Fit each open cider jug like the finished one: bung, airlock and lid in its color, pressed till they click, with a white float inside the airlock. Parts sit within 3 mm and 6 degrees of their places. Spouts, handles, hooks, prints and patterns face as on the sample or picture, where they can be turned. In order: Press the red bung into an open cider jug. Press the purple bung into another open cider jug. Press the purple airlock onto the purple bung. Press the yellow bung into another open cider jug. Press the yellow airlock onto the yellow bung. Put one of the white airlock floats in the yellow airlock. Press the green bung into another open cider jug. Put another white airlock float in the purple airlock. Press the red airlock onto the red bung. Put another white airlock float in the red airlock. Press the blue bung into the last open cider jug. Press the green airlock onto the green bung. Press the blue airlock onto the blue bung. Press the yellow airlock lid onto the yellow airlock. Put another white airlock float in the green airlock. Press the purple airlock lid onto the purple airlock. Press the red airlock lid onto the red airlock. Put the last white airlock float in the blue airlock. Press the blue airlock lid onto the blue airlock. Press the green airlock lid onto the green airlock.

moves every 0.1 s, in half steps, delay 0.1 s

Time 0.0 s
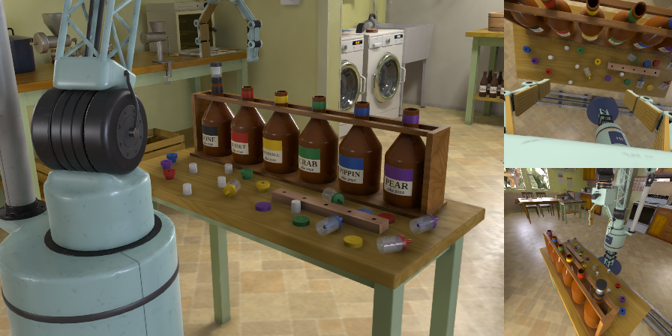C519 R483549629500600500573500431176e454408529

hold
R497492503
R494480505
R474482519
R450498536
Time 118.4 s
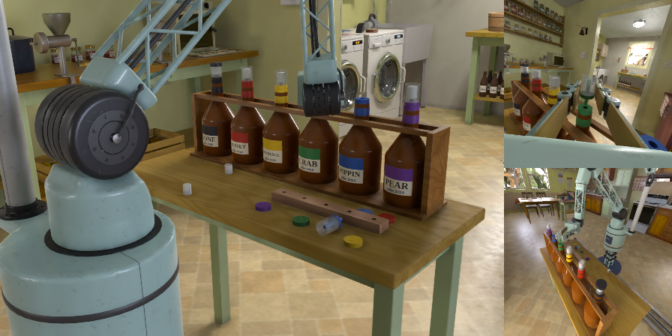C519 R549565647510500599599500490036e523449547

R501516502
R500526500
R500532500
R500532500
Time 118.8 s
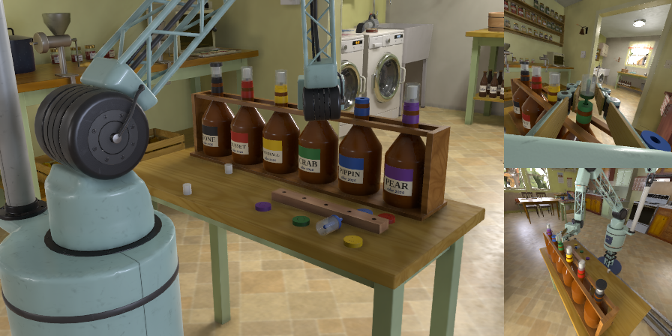C519 R549569647510500599599500490036e525451548

R500528500
R500524500
R500522500
R501526502
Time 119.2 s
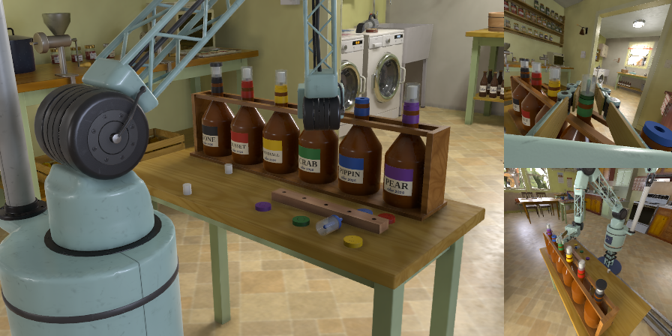C519 R549573647510499599599500490036e528457551

R501532502496500501500
R501534502
hold
hold
R501518502
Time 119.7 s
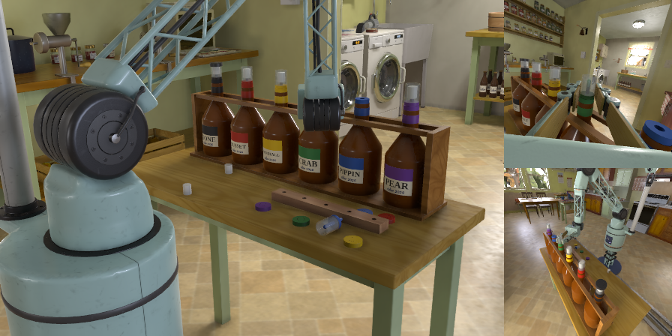C519 R549573647510498599599500490036e528458552

R500504500496500501515
R500502500
hold
R500498500
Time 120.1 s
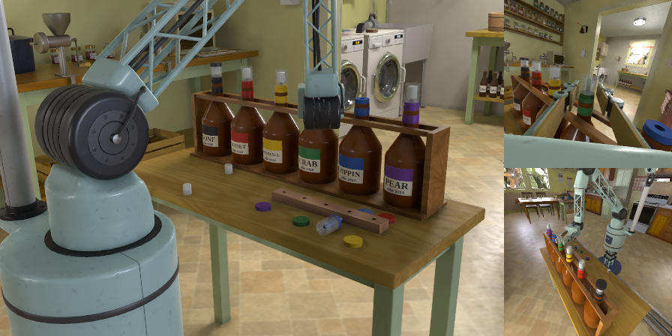C519 R549573647510500599599500490051e528456551

R499496498
R498494488
R498490473497502500500
R498490450490506500500
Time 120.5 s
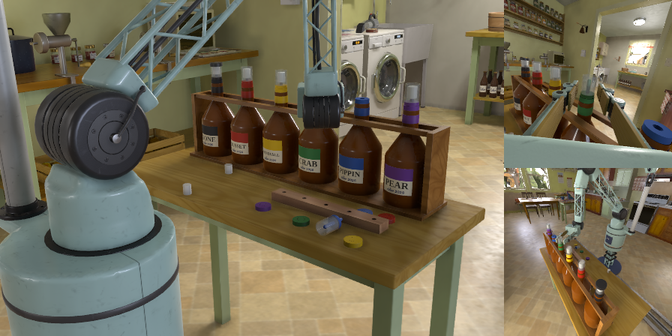C519 R549573645511501599599500489051e528455550

R495492431478510502500
R497500422470514504500
R498508416465518505500
R499518418463518505500
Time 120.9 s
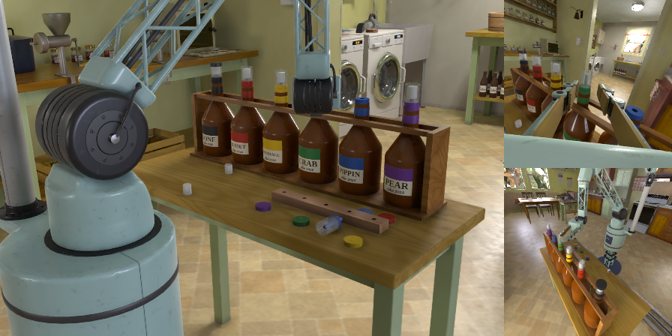C519 R548572631518515597598499481051e523444540

R498522419461518506500
R498526419461518506500
R498530419460518508500
R499534420458518509500
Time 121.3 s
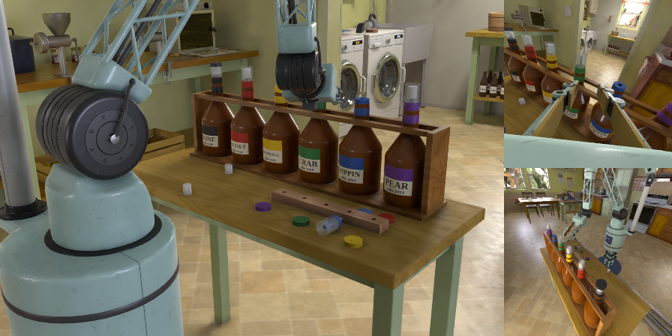C519 R548576614529538588595497470051e511429529

R499536423459518510500
R498540426459518513500
R498544426459518513500
R499548423460520515500
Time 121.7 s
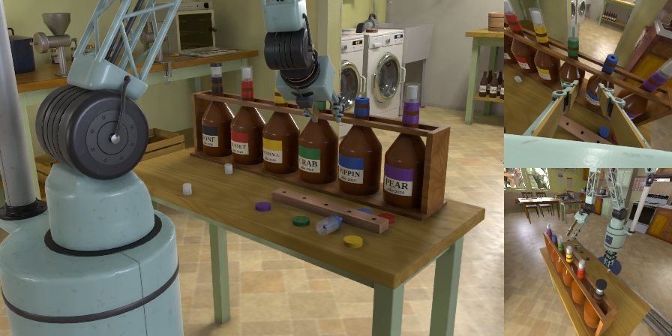C519 R548584598534561571592495460051e499418520

R500552425462520516500
R501554429463520518500
R498554432463520518500
R497558437464520519500
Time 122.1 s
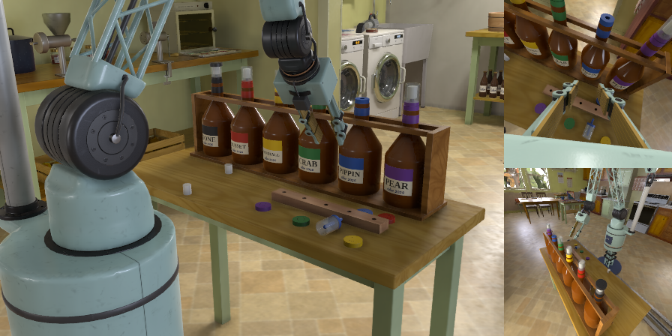C519 R548594583534579551587495450051e494414517

R497560440467520522500
R500560443468520524500
R499560446469520526500
R500564450469518526500
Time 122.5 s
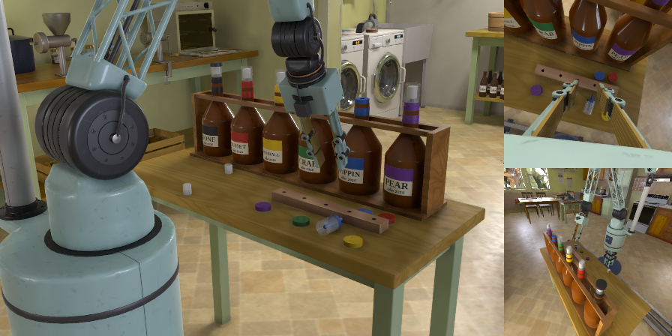C519 R547607571525592528580496440051e496416520

R501566455472518526500
R504564461475518526500
R503560466478516526500
R501558476482514522500
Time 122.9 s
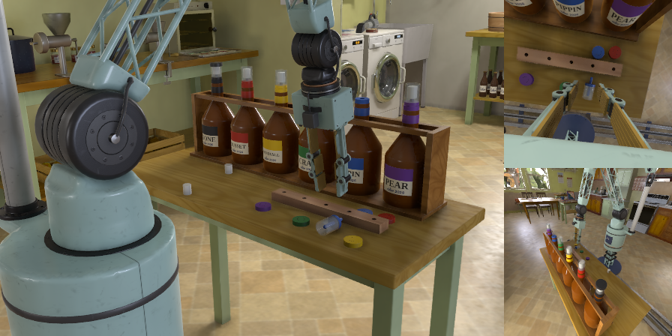C519 R546620562510599509573499431051e505424527

R500550484487510516500
R500536490492506509500
R500524497
R499512498
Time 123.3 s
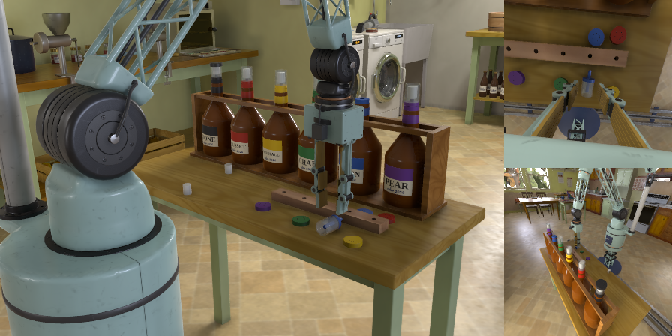C519 R547629559499600500568501427051e516433532

hold
hold
hold
hold
R499518498
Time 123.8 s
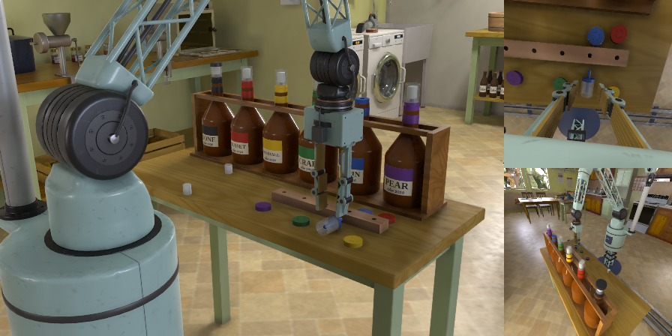C519 R547630559500600500568500427051e517434533

R499536498
R500548500
R500544500
R500534500
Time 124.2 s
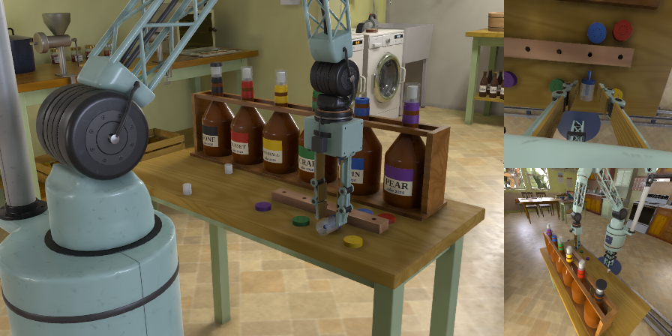C519 R546637559500600500568500427051e520439536

R500524500
hold
hold
R500500500
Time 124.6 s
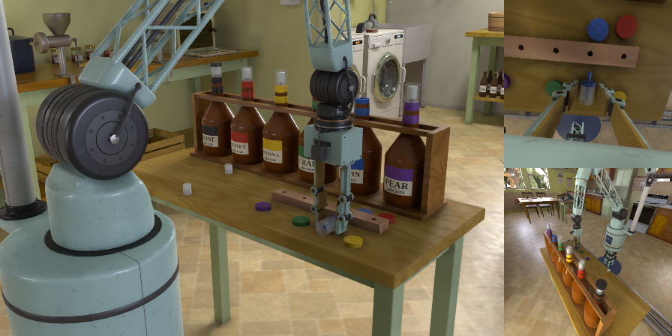C519 R546641559500600500568500427051e523443539

R500500500500500500460
R500500500500500500460
R500500500500500500460
R500500500500500500460
hold
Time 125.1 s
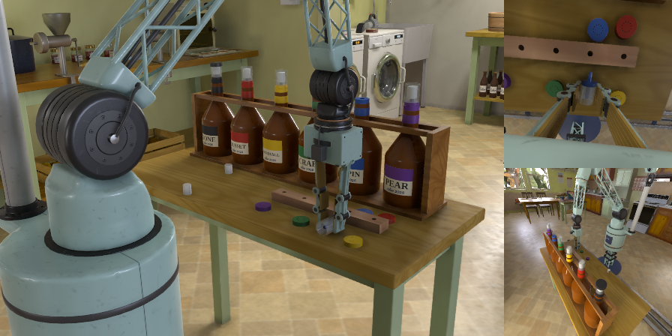C519 R546641559500600500568500427037e523443539

hold
hold
R503488503
R504474507
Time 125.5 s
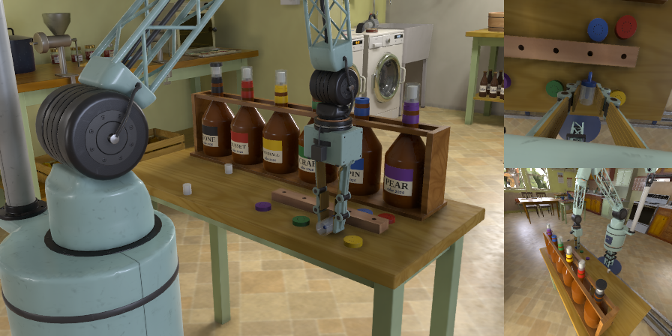C519 R546641559500600500568500427036e523443539

R507456512502506506500
R511448517504514515500
R515442521509520524500
R513440525512524527500
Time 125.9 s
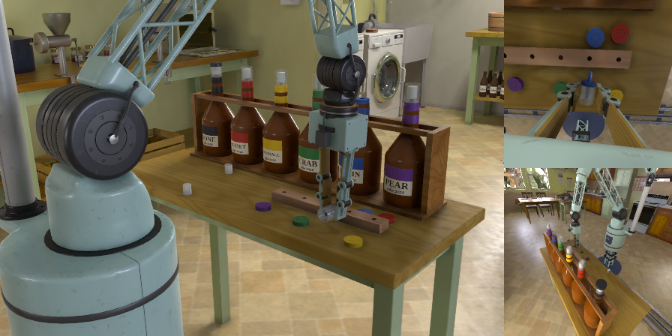C519 R548632561494600502563505423036e520438534

R515440527513526528500
R515442527514528530500
R517444527514528530500
R516444526514526530500
